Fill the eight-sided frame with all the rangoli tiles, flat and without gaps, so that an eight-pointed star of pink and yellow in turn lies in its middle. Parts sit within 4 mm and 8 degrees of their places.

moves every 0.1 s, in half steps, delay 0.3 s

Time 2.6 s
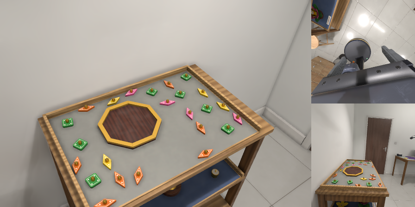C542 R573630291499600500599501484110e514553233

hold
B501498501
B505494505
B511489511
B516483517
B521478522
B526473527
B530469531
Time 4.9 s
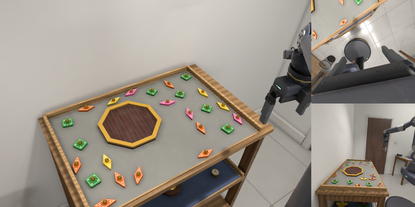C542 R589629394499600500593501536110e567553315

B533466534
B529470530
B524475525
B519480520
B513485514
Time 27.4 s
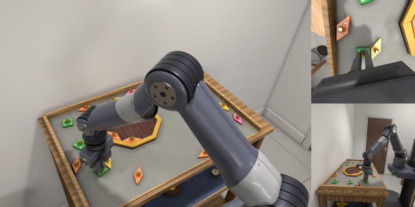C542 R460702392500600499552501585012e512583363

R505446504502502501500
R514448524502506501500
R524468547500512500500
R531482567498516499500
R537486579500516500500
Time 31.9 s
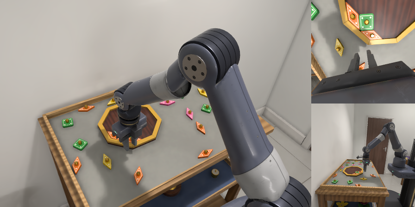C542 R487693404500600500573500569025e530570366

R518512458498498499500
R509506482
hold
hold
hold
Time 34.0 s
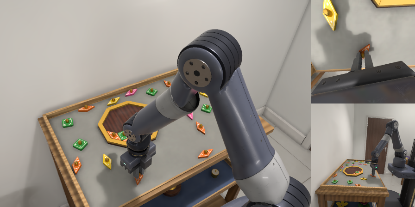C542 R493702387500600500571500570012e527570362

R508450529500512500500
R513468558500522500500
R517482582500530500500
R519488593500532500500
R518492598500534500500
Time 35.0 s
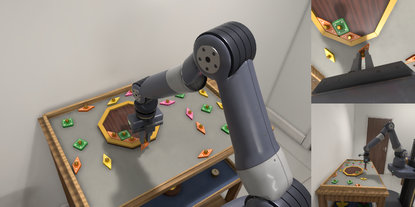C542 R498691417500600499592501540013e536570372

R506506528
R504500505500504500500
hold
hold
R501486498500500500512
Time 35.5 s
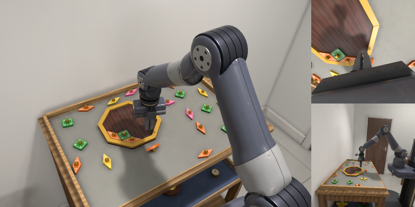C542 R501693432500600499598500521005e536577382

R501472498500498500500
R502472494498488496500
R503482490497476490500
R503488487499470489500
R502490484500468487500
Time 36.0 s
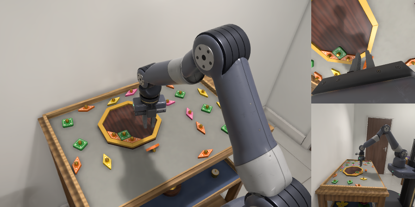C542 R501689432501600498597499524017e537575380

R503492482499466484500
R503496482499466484500
R503496482501466486500
R503496482503468487500
R503496482503468487500
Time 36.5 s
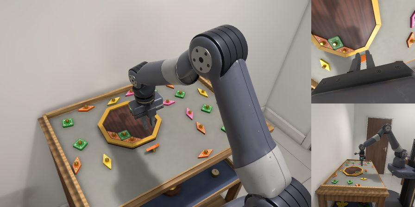C542 R501687428514599500585488552017e534575377

R503498482504466488500
R502498481505466486500
R503500482507466488500
R502500484507466488500
R503502482507466488500
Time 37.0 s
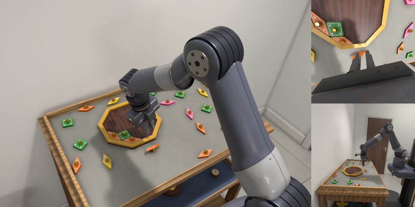C542 R502687423525596509562476575017e531573373

R503502482509464489500
R502502484509466492500
R502502484509466492500
R503504482512464491500
R503506482512464491500
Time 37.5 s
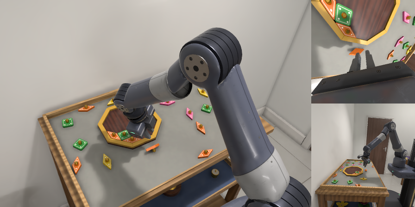C542 R502688419529592526532465588017e529571367

R502506484512466491500
R502506484512466494500
R503508482514464495500
R503510482514464495500
R502510484514466495500
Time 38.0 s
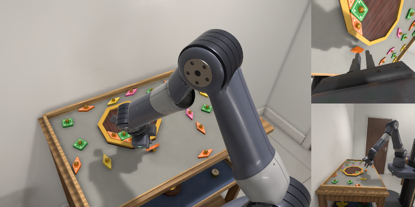C542 R502689415526587543502455589017e528570362

R502510484514464498500
R502512484514464498500
R503514487513466500500
R503514490510472500500
R502508494507482501500
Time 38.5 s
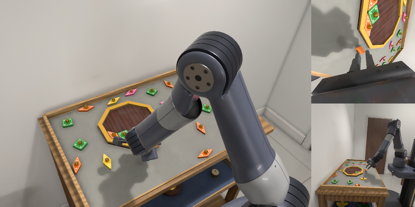C542 R503692410509578562469443576017e526569357

hold
R502498501500500500500
hold
hold
R501508508
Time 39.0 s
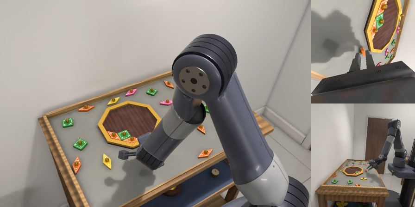C542 R503694409500575566459439568017e524570357

R501518516
R501522518
R504520518
R502514514
R503510510
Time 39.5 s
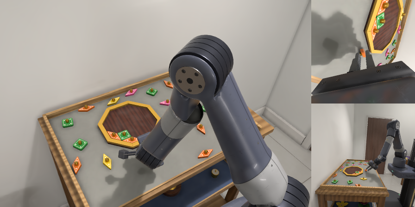C542 R503698412501575566459440569017e522572360

hold
R502500501
hold
R502500501500500500490
R503500500
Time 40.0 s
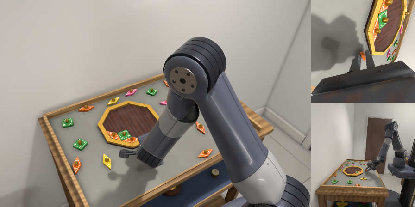C542 R503700414501575566459440569017e521575363

hold
R501498498
R500480500
R502448501500500500497
R504444498492500497500
R505470496483502489500
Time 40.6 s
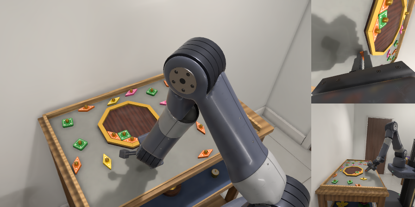C542 R503700414501575566459440569008e522574362

R502492497474502485500
R501500496469500481500
R501502496466500481500
R501502493466500481500
R502502491466500481500
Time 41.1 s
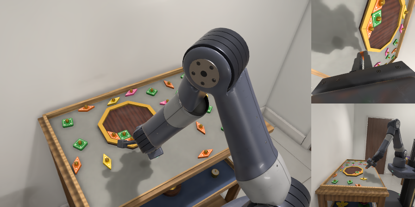C542 R503692413508583555455454577008e530567360

R502502491465500480500
R502502491466498481500
R502500491466498481500
R501500493468500480500
R502502494468500480500
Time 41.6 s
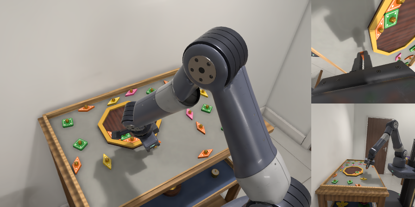C542 R503692412522593529451485586008e529569364

R502502494468500480500
R502500494468500480500
R502500494468500480500
R502500494469500481500
R503500492469500481500
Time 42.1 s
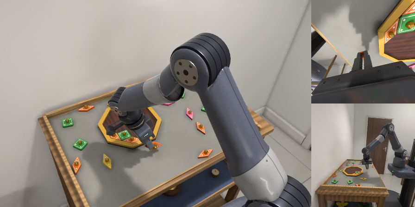C542 R502692410539592500450521584008e524577371

R503502492468500480500
R502500494469500481500
R501500496472500484500
R502510497480500490500
R504532498489500494500
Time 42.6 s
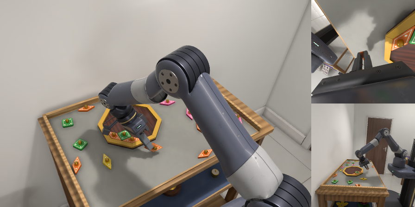C542 R502693408556578472458556571008e516594382

R504538498
R503528500
R501516498
hold
hold
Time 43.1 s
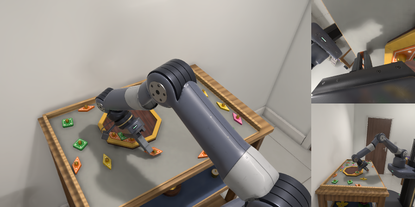C542 R502698407562569462462568563008e513602386

hold
R503498500502500501506
hold
R503498500500500500500
hold
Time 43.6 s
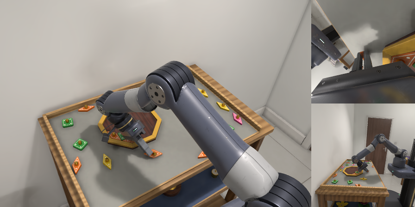C542 R502700407561570463462567564010e513603386

R498496503
R488488509
R483482509
R480480510
R485482509505500506500
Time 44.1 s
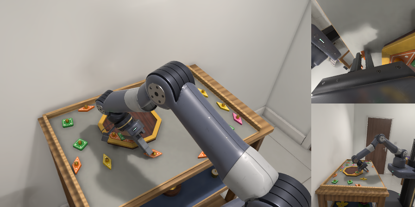C542 R501699408561570463462567563014e512604386

R495486504512502517500
R500484500518502526500
R503482500519502530500
R503482500521504532500
R503482500521506532500
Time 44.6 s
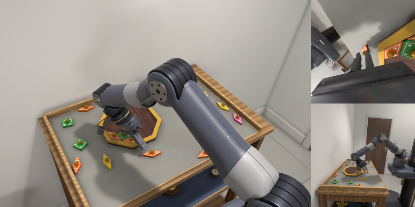C542 R498696410555576467457560568014e513601385

R503480500521506532500
R501480498521506532500
R501480498521506532500
R503482500519508530500
R503482500519508530500
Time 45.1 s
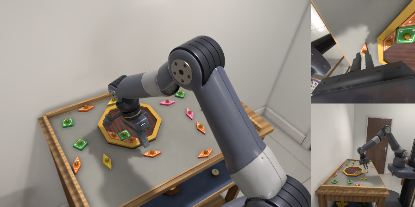C542 R498691410526595484447528580014e527578375

R503486500518508529500
R501490498512506520500
hold
hold
hold
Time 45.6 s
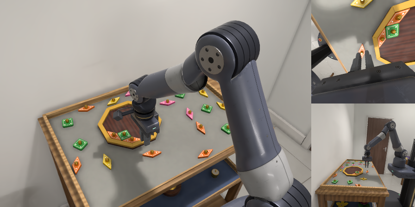C542 R498687410501600499449501586014e537567368

hold
hold
R526538500502510501510
R547570498500520503500
R537552498499516502500
R516516499500506500500
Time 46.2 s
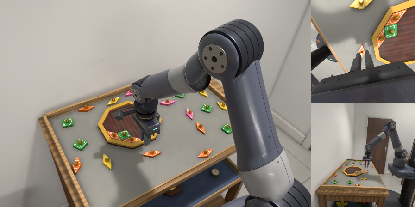C542 R498688410500600500450500587015e538567368

hold
hold
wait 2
R500516500
R500532500
R501526498
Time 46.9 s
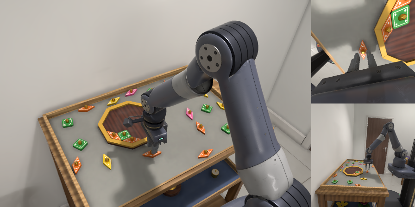C542 R504697410500600499458500591024e537570372

R501512498
hold
hold
R503498500500500500484
hold
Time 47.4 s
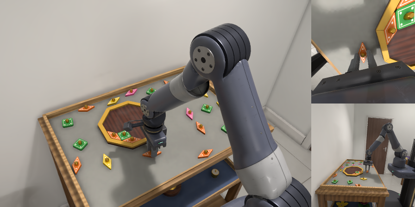C542 R504702410500600499458501591024e535573375

hold
hold
R500494500
R500470500
R502448501500498500490
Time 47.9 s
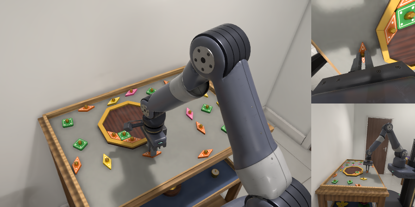C542 R504702410500600499458501591012e535573375

R500452510500488500500
R498470522500476500500
R497482533500470500500
R496486538500466500500
R497490540500466500500
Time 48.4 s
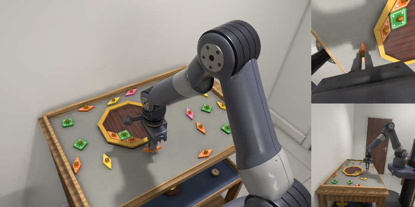C542 R504693411500600499452501588012e538569372

R495494539500466500500
R495498539502468501500
R495500539502466501500
R496504538500466500500
R496508538500468500500
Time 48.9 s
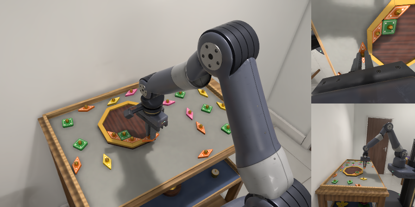C542 R502691421500600499430501571012e538571375

R497510533502470501500
R499510524502474501500
R500506510500486500500
hold
hold
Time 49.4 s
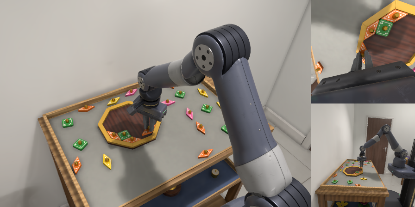C542 R501692431500600499411500546012e537576381

hold
hold
R501500498500498500500
hold
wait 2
R500510500
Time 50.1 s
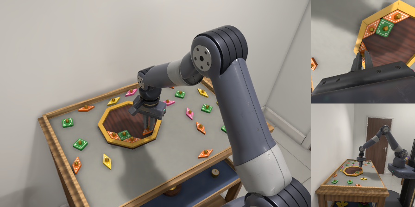C542 R501694433500600499408500540012e536577382

R500522500
R501524498
R501516498
R501514498
R501512498
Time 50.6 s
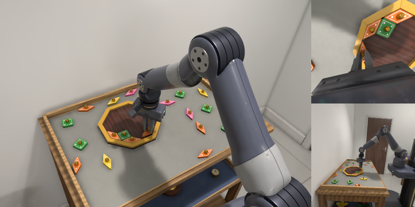C542 R500697433500600499408500540012e535579384

R503506500
hold
R503500500
hold
R501500498500502500510
R501500498500502500508
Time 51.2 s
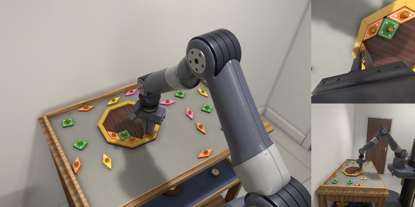C542 R501700433500600499408500540012e535580385

hold
hold
R503494500
R503476500
R507458501500500500505
R532462502500508500500
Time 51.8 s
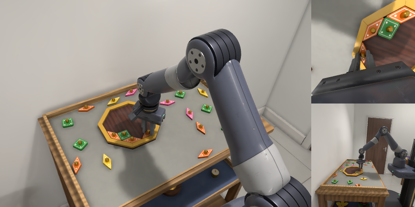C542 R501700433500600499409500541020e535580385

R561480507500516500500
R584490509500522500500
R597492512502524501500
R603496511500524500500
R603498511500524500500
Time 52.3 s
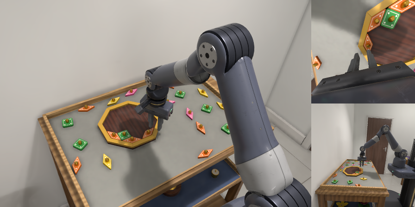C542 R509693434500600499412500548025e540576383

R604500513500524500500
R603500511500524500500
R600504512500524497500
R601504513500524497500
R603506511500522500500
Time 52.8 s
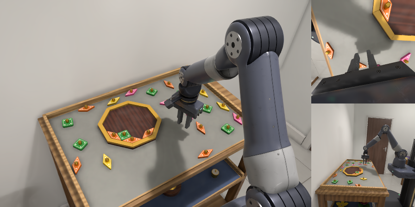C542 R537693437499600500425499566025e554571384

R603506511500522500500
R601508513501524498500
R597510512501524498500
R579512509500522500500
R561512507500518500500
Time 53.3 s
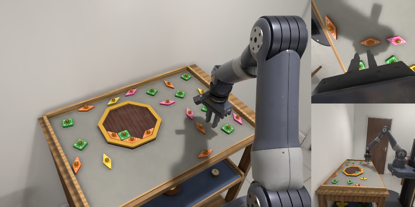C542 R564694441499600499442500581025e568571386

R533506503501510498500
hold
hold
hold
R500500500
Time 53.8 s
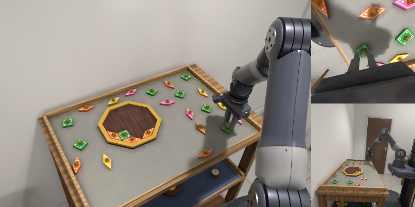C542 R580697443499600500455499589025e577573389

hold
R500508500
R500524500
R500528500
R500518500
hold
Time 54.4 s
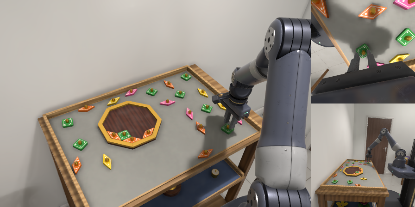C542 R580698443499600500455500589025e577573390

R500500500
R500498500500500500483
hold
R501500498
hold
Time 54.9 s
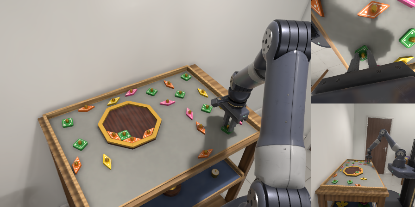C542 R580702443499600500455500589025e577576392

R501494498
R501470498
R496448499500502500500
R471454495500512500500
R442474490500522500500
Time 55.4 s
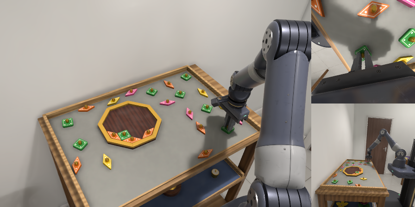C542 R580700443499600500455500589012e577574391

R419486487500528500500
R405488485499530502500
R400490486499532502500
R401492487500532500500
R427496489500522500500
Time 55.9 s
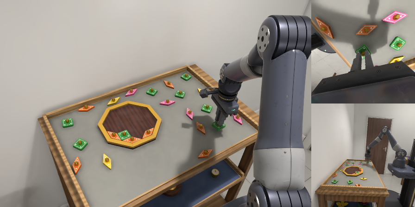C542 R567692441500600500471500596011e571570386

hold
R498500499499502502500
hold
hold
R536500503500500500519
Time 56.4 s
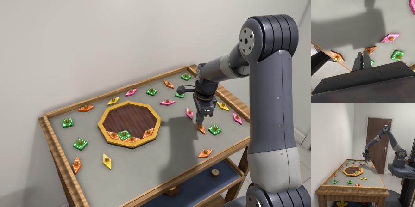C542 R549691439500600500489500599005e561570384

R571504507
R584522509
R577536509
R548526504
hold
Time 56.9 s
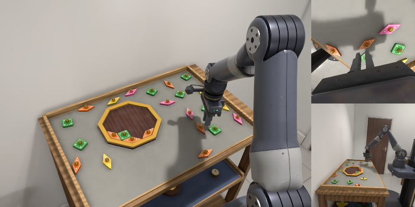C542 R561693441499600499490501599024e567571386

R501500498
hold
hold
R500498500
hold
R500498500
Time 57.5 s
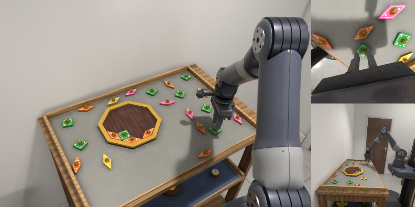C542 R567697441500600499489501599024e570573389

hold
hold
R498516499502500501500
R500532497
R501526498
R502510501
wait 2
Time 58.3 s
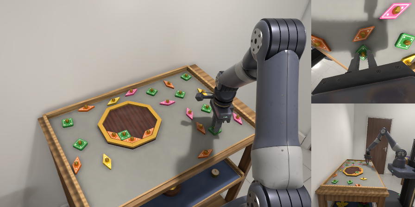C542 R567701441499600500489500599024e570574391

R500500497500498500483
hold
hold
hold
hold
hold
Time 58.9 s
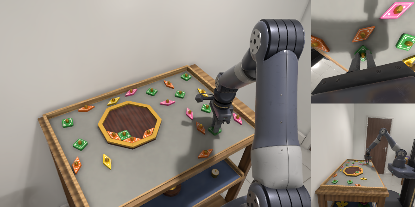C542 R567702441499600500489500599016e570575392

R500494500
R501470498
R496446499500502500500
R469452494500514500500
R435472490500524500500
R407484486500530500500
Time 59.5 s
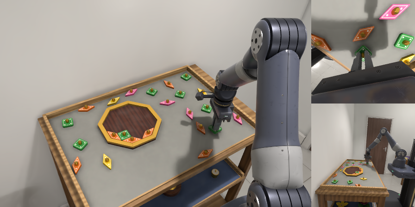C542 R566696441499600500489500599012e570572388

R394486486500534500500
R391490484500536500500
R388494484502536501500
R388496484502534501500
R388496484499534502500
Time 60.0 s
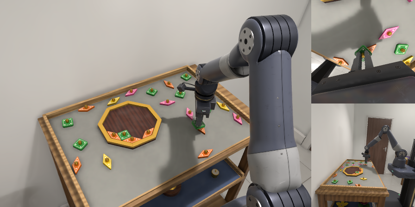C542 R542691438500600500517500598012e558570383

R391500484499536502500
R390502485500536503500
R388504484502536501500
R393506485500534500500
R411510487499532502500
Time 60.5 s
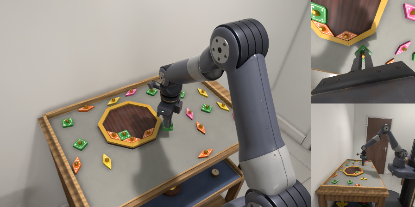C542 R512691434500600500548500588012e543573382

R433510491500526503500
R466506494500516503500
hold
R501498498
hold
